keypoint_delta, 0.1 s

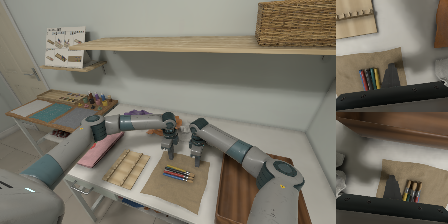R 114 719 565, 0 100 0, -37 0 -93, 0. L -27 719 624, 0 100 0, 37 0 93, 0. Base. Camera 1533, -4 54 84, 100 7 0

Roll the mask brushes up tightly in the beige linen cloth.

R501492501503500511495500489 L501492502504500511495500489
